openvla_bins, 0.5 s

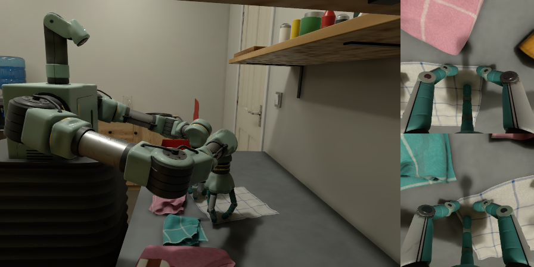R 56 263 876, -4 98 20, 46 -16 87, 28, tips 0 -24 145, 18 11 144, -18 10 145. L -14 225 1038, -4 98 20, -80 -15 58, 41, tips 0 29 147, 25 -14 147, -25 -15 147. Base. Camera 443, 4 -98 -20

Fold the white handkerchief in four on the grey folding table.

126 128 132 128 128 128 0 128 141 123 113 119 121 143 120 121 130 129 123 128 128 128 45 128 120 128 122 132 128 135 132 128 128 128 128
